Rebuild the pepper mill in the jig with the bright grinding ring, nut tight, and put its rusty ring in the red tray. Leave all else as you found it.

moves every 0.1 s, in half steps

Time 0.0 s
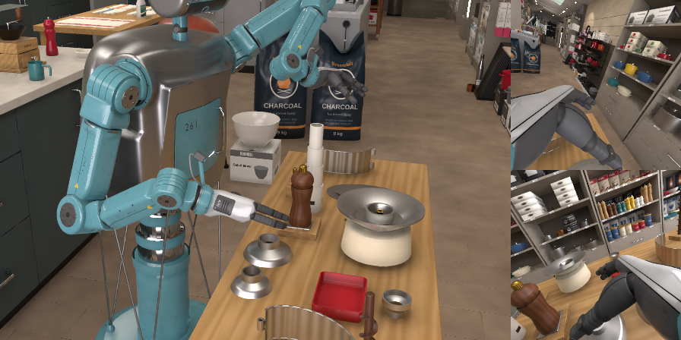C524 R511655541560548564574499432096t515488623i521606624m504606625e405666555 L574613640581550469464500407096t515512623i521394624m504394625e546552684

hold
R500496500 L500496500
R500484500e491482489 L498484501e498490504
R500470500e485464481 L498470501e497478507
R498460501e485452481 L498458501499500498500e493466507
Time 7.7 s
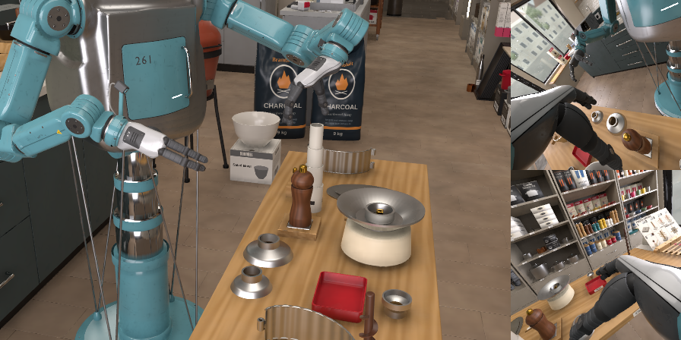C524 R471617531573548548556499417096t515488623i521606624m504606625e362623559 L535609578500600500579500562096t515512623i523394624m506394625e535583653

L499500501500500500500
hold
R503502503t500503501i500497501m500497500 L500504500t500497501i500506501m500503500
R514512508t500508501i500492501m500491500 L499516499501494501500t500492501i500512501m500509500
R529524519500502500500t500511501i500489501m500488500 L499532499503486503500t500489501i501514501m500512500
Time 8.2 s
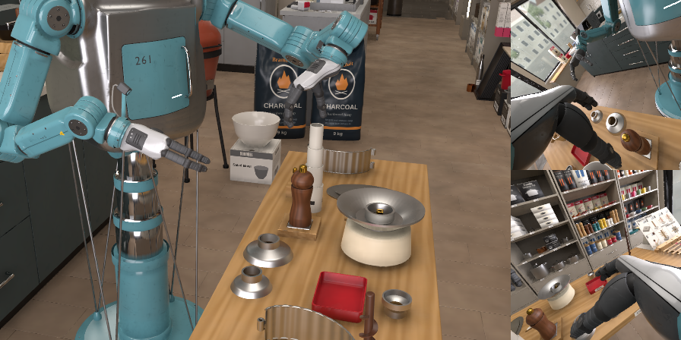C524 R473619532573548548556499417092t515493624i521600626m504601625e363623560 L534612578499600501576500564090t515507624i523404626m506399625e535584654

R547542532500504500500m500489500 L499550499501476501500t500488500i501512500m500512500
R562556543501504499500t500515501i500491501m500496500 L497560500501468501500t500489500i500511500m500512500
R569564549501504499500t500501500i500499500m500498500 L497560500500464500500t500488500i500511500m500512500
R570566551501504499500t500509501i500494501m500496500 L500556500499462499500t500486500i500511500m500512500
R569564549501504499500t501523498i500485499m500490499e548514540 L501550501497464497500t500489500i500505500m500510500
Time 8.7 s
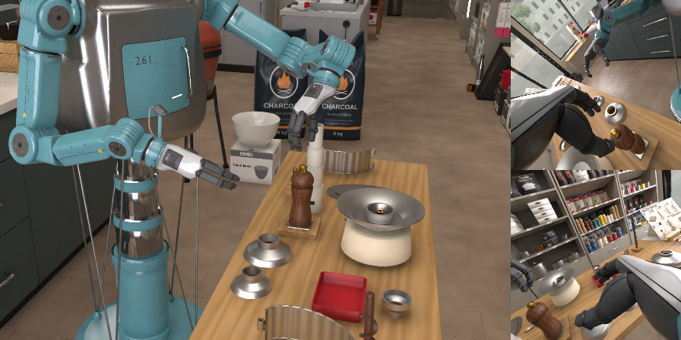C524 R490635544575546547553499415070t515505625i521590626m504591625e375630572 L534627578499600501553500585054t515488624i524421626m506418625e533593662

R568564551503502497500t500502500i500500499m500499500e536506515 L503544503497466497500t500496500i500504500m500505500
R568564551503502497500t500492499i500505499e532502498 L503532500499474499500t500497500m500504500
R568564551503502497500e543504505 L503520500499484499500t500498500i500503500
R568564551503500494500e554504521 L501510501499492499500t501486498i499508499m500507498
R568562554503500494500e560502530 Lt500498500i500501500m500502500
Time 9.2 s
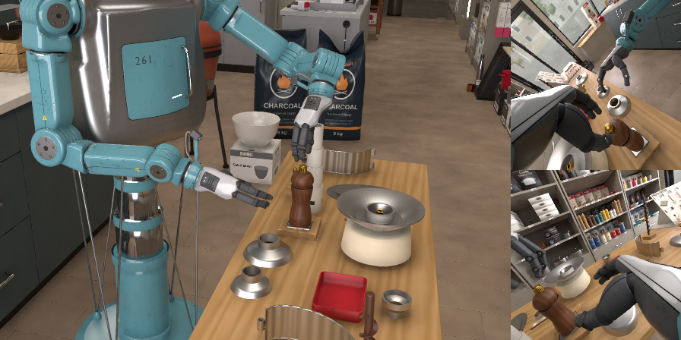C524 R508652558578542547552500415074t515503624i521592625m504591625e387631576 L535633578500600500537500593037t516479624i523427625m506426624e531598667

R568560557504500496500 L500500500t500501500i500498500m500499500
R563554552504498496500 Lt499506501
R550538540503498494500
R533522526
R516510512
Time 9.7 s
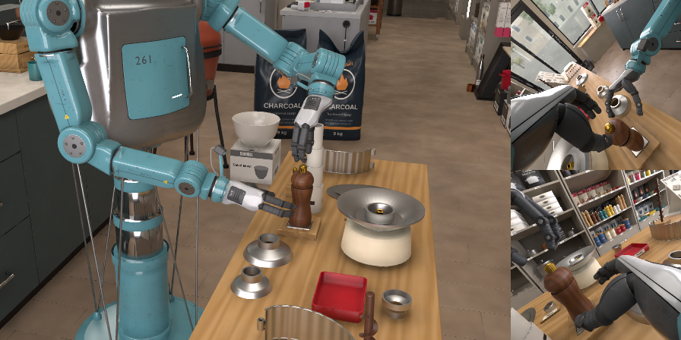C524 R521662570579538549553500415074t515502624i521592625m504591625e401630580 L535633578500600500538500593045t515483625i524423625m506423625e531598667

R504504504
hold
hold
R504500501500498500500t500504500i500496500m500497500 L500504500500504500500t500495500i500503500m500503500
R511502505500496500500t500505500i500495500m500495500 L500510500500512500500t500493500i500505500m500504500
R520504511501492501500t500505500i500495500m500495500 L500518500500522500500i500505500m500504500
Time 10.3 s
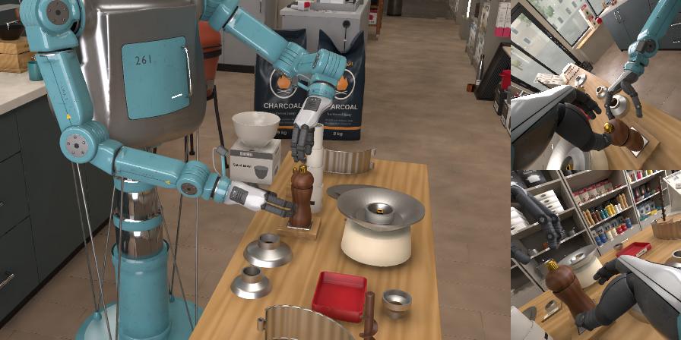C524 R523663570578538550554499416069t515505624i521589625m504589625e403629579 L535634578500600499541500591039t515480625i524426625m506426625e531598667

R527504515500488503500t500505500i500495500m500495500 L500522500500530500500i500504500m500504500
R530506515497486503500t500505500m500498500 L499524499500532500500t501492498i500504499m500504499
R530506515499486501500t501520498i500487499m500494499 L499524499500532500500t500499500i500502500m500501500
R530506515499488501500t500502500i500498500m500499500 L500520500500526500500t500494499i500503500m500502500
R529506514499488501500t500497500i500501500m500499500 L500512500500522500500t499503501i500500501m500500501
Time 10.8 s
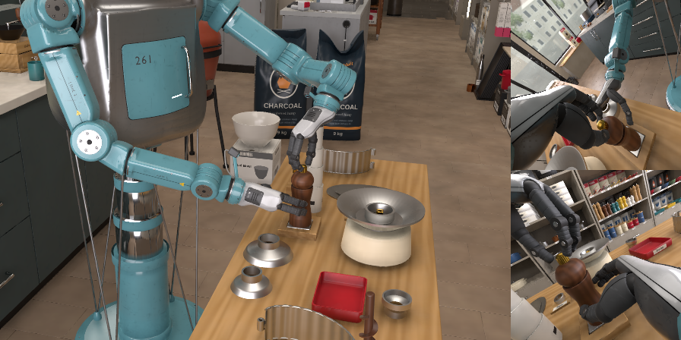C524 R530664575571539558563500423046t516519624i521578625m504582625e412625569 L534640578500600499564501576028t515473624i524431625m506430625e530598661

R523504511499490501500 L500506500501546499500
R514502505499494501500i500503500 L500502500501576499500i500499500
R507500504499496501500i500501500 L500500497500590500500t500502500
R501500501 L500498500500586500500
L500498500501554499500
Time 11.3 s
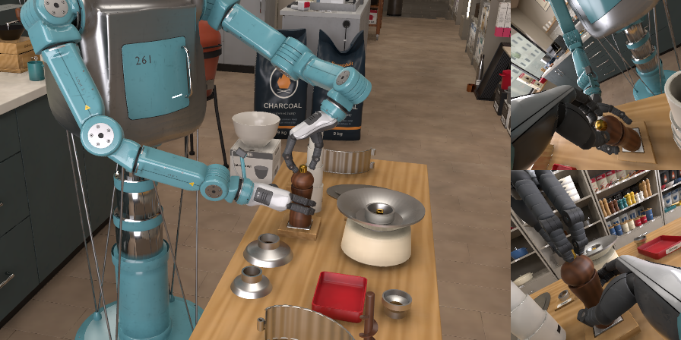C524 R534665577567541562568500426058t515510624i521583625m504583625e418621565 L534641578499600499597501523031t515476624i524431625m506430625e528589642

L500498500501520499500
hold
hold
hold
hold
Rt500506500i500494500m500495500 L500502500t500494500i500506500m500506500
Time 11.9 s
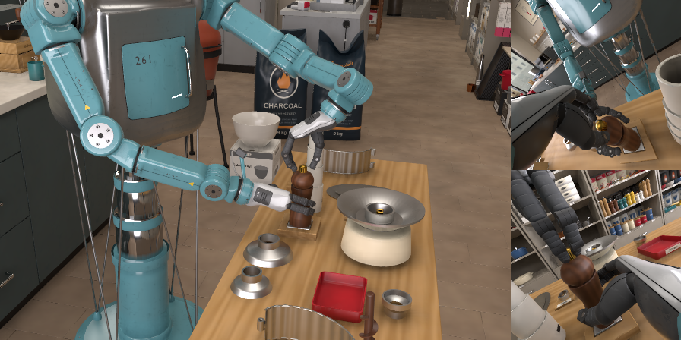C524 R534665577567541562568500426058t515510624i521583625m504583625e418621565 L534641578500600500599500514031t515476624i524431625m506430625e527588639

Rt500512500i500489500m500489500 Lt500489500i500511500m500511500
Rt500512500i500488500m500488500 Lt500496499i500502499m500502499
Rt500511500i500488500m500488500 L501502499500498500500t501490497i499504498m500504498
R500500500t500499500i500499500m500499500 Lt500498500i500504500m500504500
Rt500506499i500496499m500498499 L500500500500496500500t500499501i500502501m500503501
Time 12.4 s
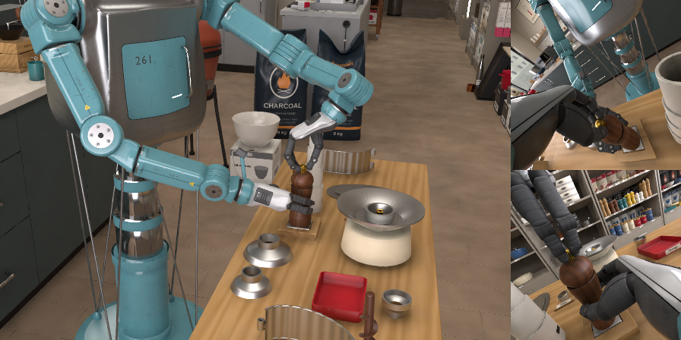C524 R534665577567541562568499426042t515518625i521574626m504575626e418621565 L535641578500600500599500515014t515467624i524438625m506438625e527588639

Rt501515497i500492498m500497498 L499498501500496500500t500504501i500498501m500499501
Rt501520495i499488497m500494497 L499500501500494500500t501494498i499500499m500500499
Rt501518496m500493498 L500500500500488500500t501488496i499504498m500505497
Rt501519496i499486497m500491498 L500500500500476500500t501489497i500506498m500506498
L500500500500446500500t500493498i500504499
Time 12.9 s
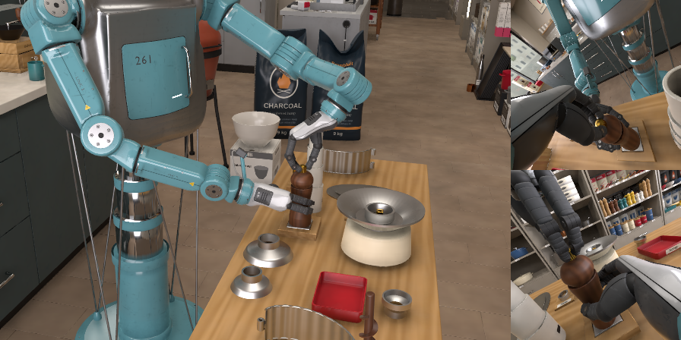C524 R534665577567541562568499426039t515520624i521573625m504575625e418621565 L535641578500600500595500531011t515465623i524439625m506439625e528590643

L500500500500418500500t501491498i500505499
L499500501500404500500t502489497i499505499m500506498e512540600
L500500500499400501500t502487496i499506498
L500500500499398501500t503485495i498507498m500507497
L500500500499398501500t503484494i498508497m500508496
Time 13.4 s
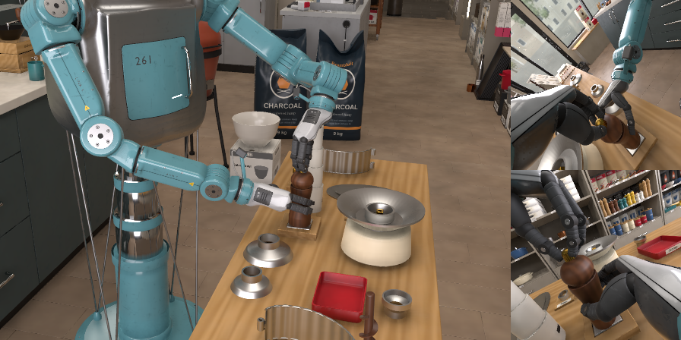C524 R534665577567541562568500427039t515520624i521573625m504574625e417622565 L535641578500600501534499594010t515465624i524440625m506440625e530599666

L499500499499400501500
L499500499499400501500
L500500500500400500500e463542501
L500500500500400500500
L501500499500398500500
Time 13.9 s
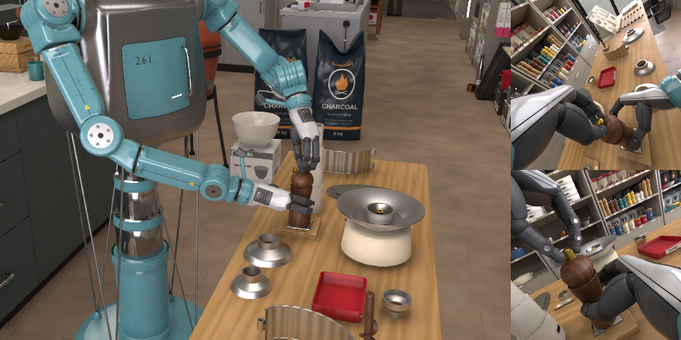C524 R534665577567541562568499426038t515520624i521573625m504574625e418621565 L534641578499600500446500584010t516465623i524440625m507440624e522609671

L501500499501398499500
L501500499501398499500
L500500500501398499500
L500500500501398499500
L500500500503400500500e456494410
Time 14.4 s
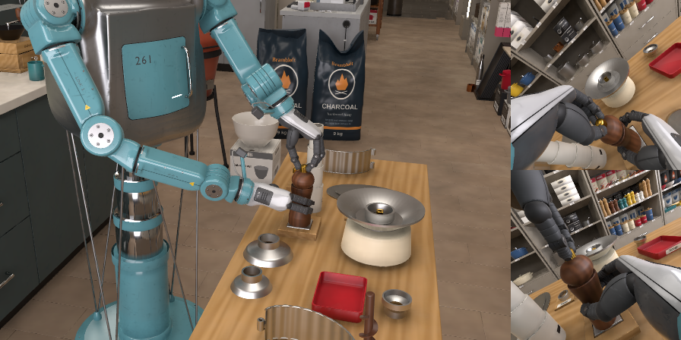C524 R534665577567541562568500427039t515520624i521573625m504574625e418621565 L535641578500600499400500506010t516465623i524440625m507440624e508616652

L501498499501410499500e429500410
L503498497501420499500e389504408
R497502500 L497500500501436501500e396496420
L494500503503466500500
L500500503t502485495i499507498m499506498
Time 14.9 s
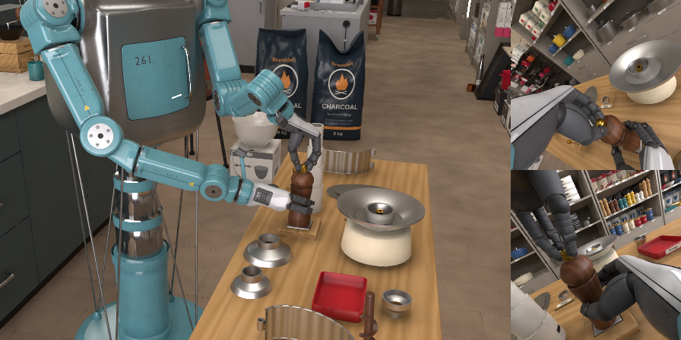C524 R534665577567541562568499427038t515520624i521573625m504574625e418621565 L534641578500600500412500453010t516465623i524440625m507440624e489615631

Lt502489497i499505499m499504499
Lt502487496i499506498m499505498
Lt503485495m500506498
Lt503483493i498507497m500507497
Lt502489497i499504499m500504499
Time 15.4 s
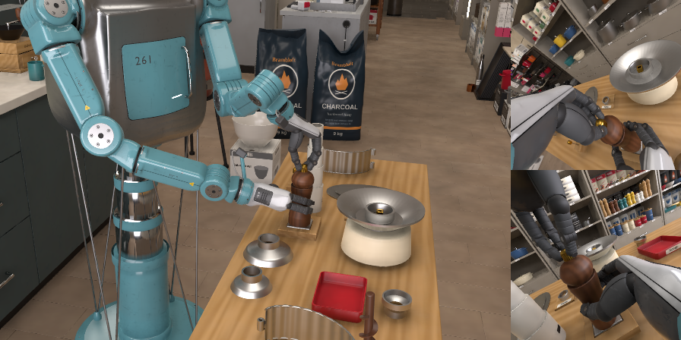C524 R534665577567541562568499426038t516520624i521573625m504574625e418621565 L534641578500600500412500453010t516465623i523440625m506441625e489615631

L500500500500502500500t500498500i500501500m500501500
L500500500500506500500t500501500i500499500m500499500
L501500501500514500500t500501500i500498500m500498500e513506515
L503500500500532500500t500501500i500497500m500497500e535510536
L503502500500564500500t500501499i500497500m500496500e559516568
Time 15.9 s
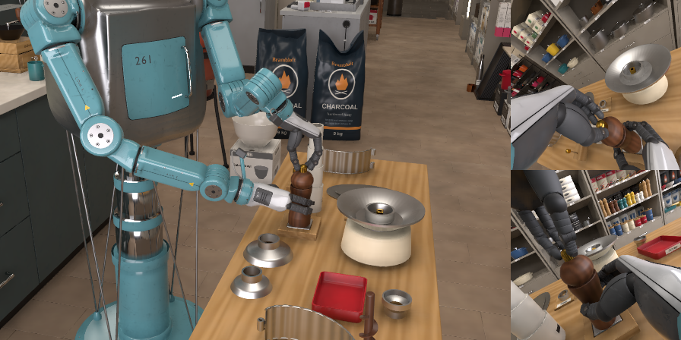C524 R534665577567541562568499426038t515520624i521573625m504574625e418621565 L535641577501600500405501469017t516470625i524437625m506438625e492616635

L501502501501590501500t500502499i500497500m500496500
L497502503501602501500e553518592
L497502500499604501500t499501499e561504595
L497502500500604503500
L499500501500604503500t499500500
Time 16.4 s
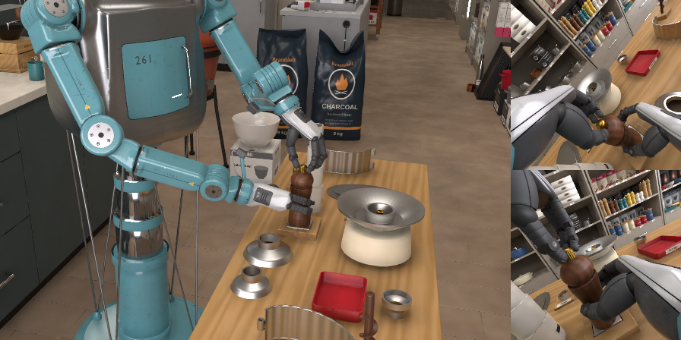C524 R534665577567541562568499426038t515520624i521573625m504574625e418621565 L535641578500600501418500557022t515472623i524435625m506435625e507618658

L499500501499604501500t500500501i500499500m500499500
L497500500499604501500t500501501
L499500499499604501500m500499500
L500500500499604501500i500499500
L500498500499604501500
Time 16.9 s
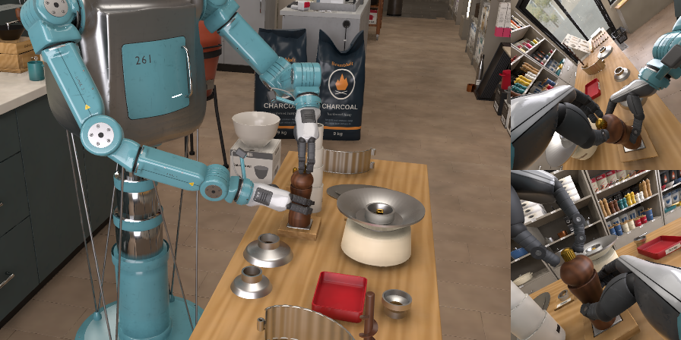C524 R534665577567541562568499426038t515520624i521573625m504574625e418621565 L535641578501600501498499600024t515473624i524434625m506434625e521609670

L500498500500604503500
L500498500500604503500
L499498499499602501500
L499498499499602501500
L499500499499602501500
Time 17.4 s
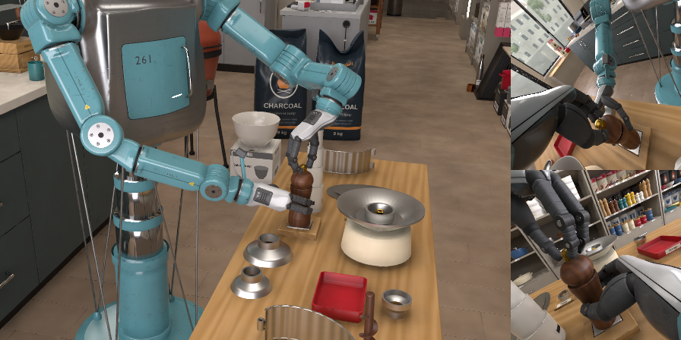C524 R534665577567541562568499426038t515520624i521573625m504574625e418621565 L535641578500600500581500559024t515473624i524433625m506434625e528598656

L500500497500602500500
L500498500500586500500
L500496500500546500500
L500500500501514499500
hold
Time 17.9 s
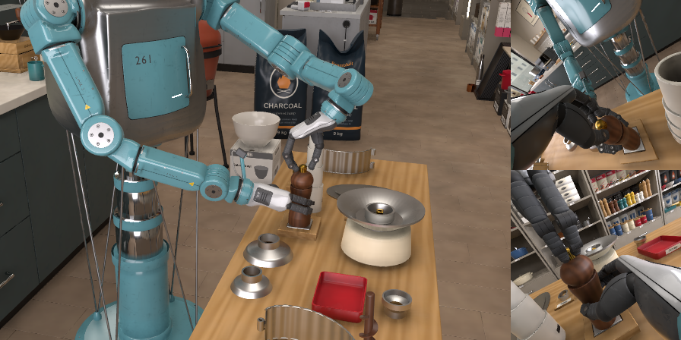C524 R534665577567541562568499426038t515520624i521573625m504574625e418621565 L534641578500600500599501514024t515473624i524433625m506434625e526588638

L500500500
hold
hold
L501500499t500496500i500503500m500504500
L501500499500498500500t500495500
Li500503500m501504500
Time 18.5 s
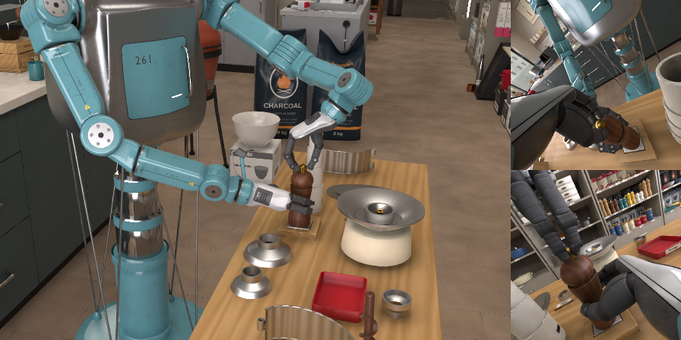C524 R534665577567541562568499426038t515520624i521573625m504574625e418621565 L535641578500600500599500515018t515469624i524436625m506437625e526588638

L501500501500496500500t500496500i500504500m501504500
L500500500500494500500t500496500m500504500
Rt500520495m500493499 L500500500500492500500i500504500m499500500
L501500501500488500500t500499499i500499500m500501499
L500502500500478500500t501492497i499502499m500504498
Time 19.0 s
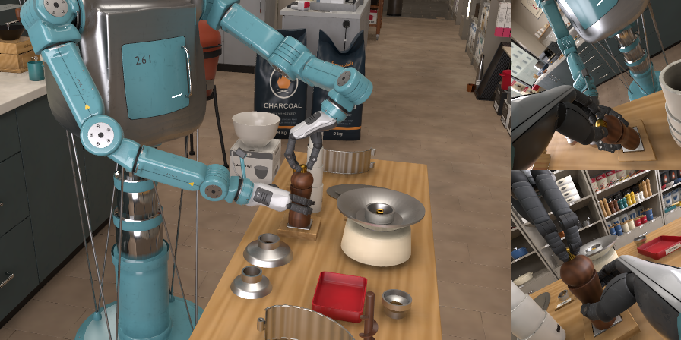C524 R534665577567541562568499426038t515520624i521573625m504574625e418621565 L535641578500600500597500523014t515467624i524438625m506438625e527589641

L500502500500446500500t501486495i499505498m500508497
L500502500500416500500t501490497i499504499m500506498e515542589
L501500501500402500500t501489497i499505499m500506498
L500500500499400501500t501487496i499506498m499507497
L500500500499400501500t502485496i499507498m499508497
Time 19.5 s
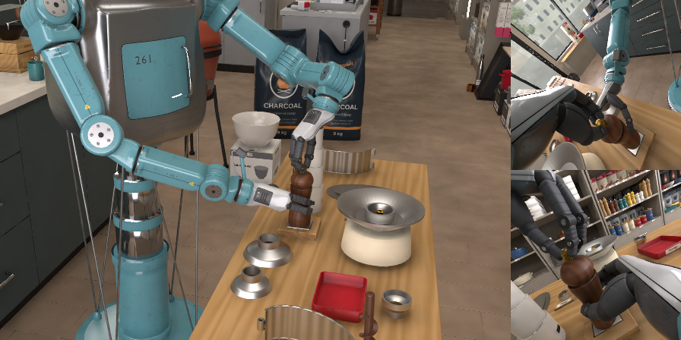C524 R534665577567541562568499426038t515520624i521573625m504574625e418621565 L535641578500600501551499586011t515466624i524439625m506440625e529599661

L500500500499400501500t502484494i499508497
L500500500499400501500t502483494m500508497
L500500500500400500500
L500500497500398500500e463544501
L500500497499398499500
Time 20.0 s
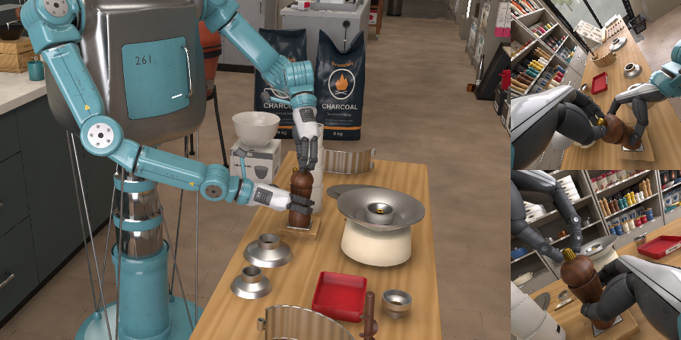C524 R534665577567541562568500426038t515520624i521573625m504574625e418621565 L535641578500600500462500592010t515465624i524439625m506441625e523608671

L501500499500398500500
L501500499500398500500
L501500499500400500500
L501502499501400499500
L501502499501398499500
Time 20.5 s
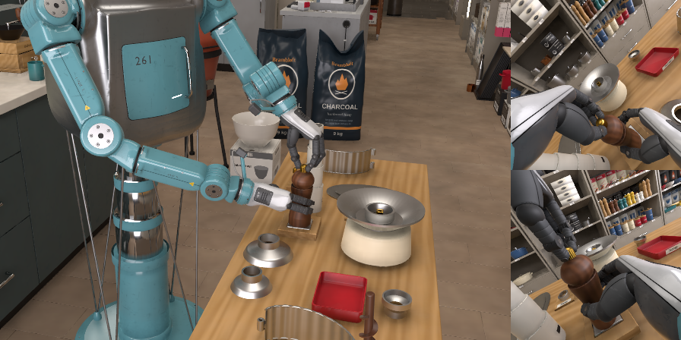C524 R534665577567541562568500426038t515521624i521573625m504574626e418621565 L535641578500600499403500524010t515465624i524439625m506441625e509617656

L501500499503400500500
L501500499503410500500e443490412
L503500497501420499500e410492411
L500500500501436499500e408490423
L496502502503466500500
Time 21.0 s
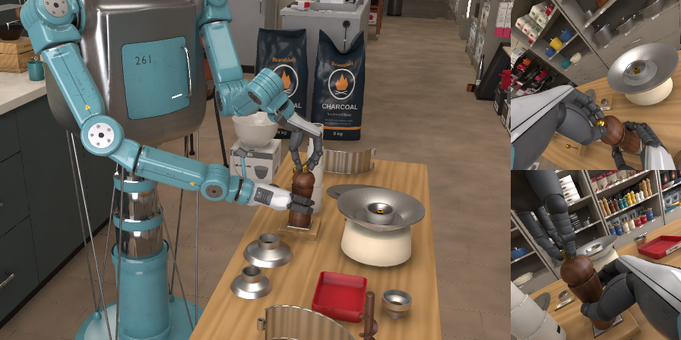C524 R534665577567541562568500426038t515521624i521574626m504575626e418621565 L535641577500600499411499454010t515465624i524439625m506441625e490616633

L499502501t503485495m500506497
Lt503488496i498506498m500504498
Lt503486496i498507498m500505498
Lt503484494i498508497m499506497
Lt501491497i499505498m500503498
Lt500499500i501500500m500501500
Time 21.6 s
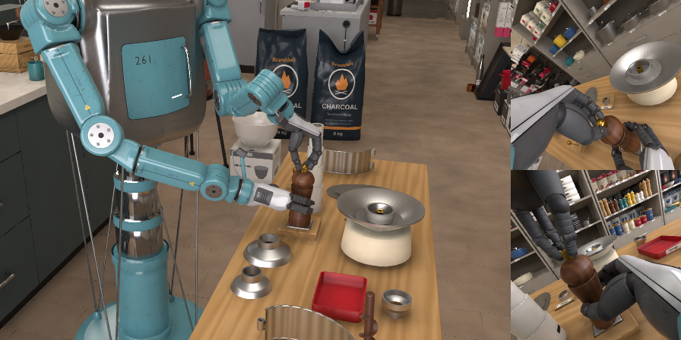C524 R534665577567541562568499426038t515521624i521574625m504575626e418621565 L535641578500600499412500453011t515466624i523439624m506442624e489615631

L500502500500506500500t500501500i500499500m501499500
L500500500501514501500t500501500i500498500m500498500e516506515
L501500499501536501500t500501499i500497500m500497500e540510539
L503502500500568500500t500501499i500496500m500496500e561516569
L501502501501592501500t500502499m500496500
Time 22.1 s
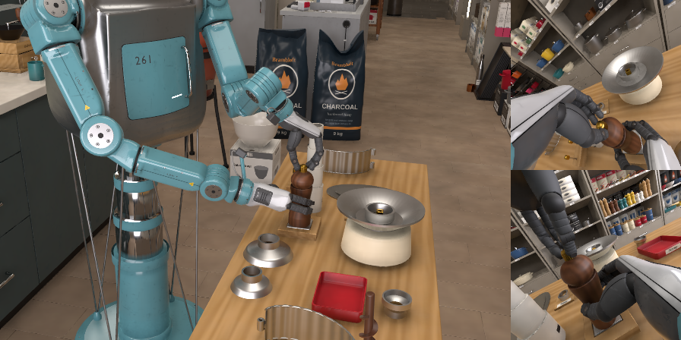C524 R534665577567541562568499427038t515521624i521573625m504574626e418621565 L535641577501600499402501478019t515471624i524436625m506439625e496617640

L499502501501602501500i500499500e554516591
L497502500501604501500e564502592
L497502500501606501500t500499500
L497500500500606503500m500499500
L497500500500604503500t500500501i500499501m500498501
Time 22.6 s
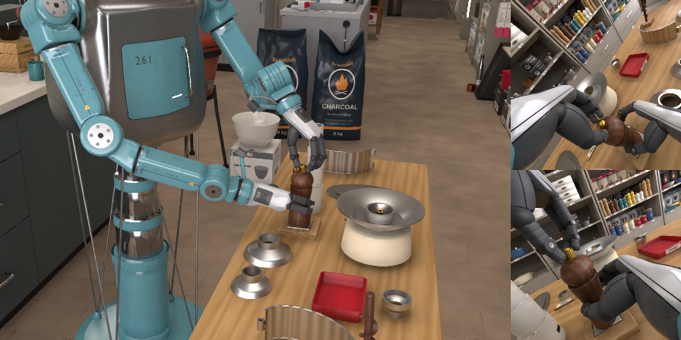C524 R534665577567541562568499426038t515521624i521573625m504574626e418621565 L535641578500600500425500566021t515472624i524435625m506436625e511617662

L499502501499604501500t500501501
L500500500499604501500
L500500500500604503500i500499500m500499500
L500500500500602503500
L500500500499602501500
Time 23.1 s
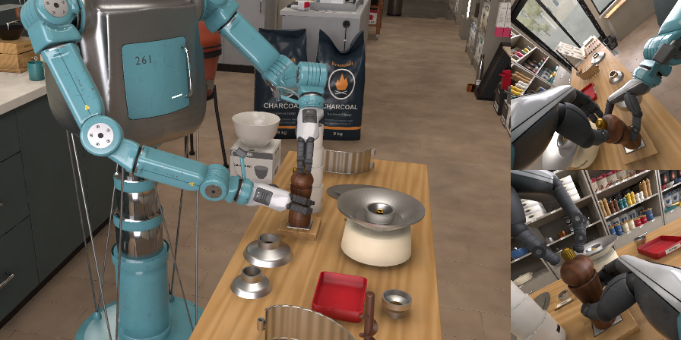C524 R534665577567541562568499426038t515521624i521573625m504574626e418621565 L535641578500600501509499600024t515473625i524434625m506434625e524607669

L500500500499604501500
L500498500499604501500
L500498500501602501500
L499500499501602501500
L500500497500602500500
